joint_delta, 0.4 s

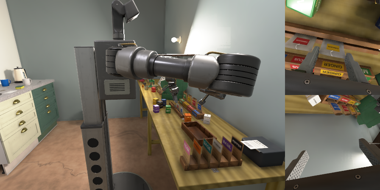R joints 86 41 -104 112 -9 -11 103, 581 -44 250, 43 81 -41, -78 56 29, 110. L joints 84 53 -103 115 -68 -22 149, 489 343 82, 23 0 -97, -1 100 0, 56. Torso joints 770. Base. Camera 116 -837 483, 7 96 -28, 100 -7 -1

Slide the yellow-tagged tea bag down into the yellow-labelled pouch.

R500501500501500500500500 L521503508515475516518499 B500500500
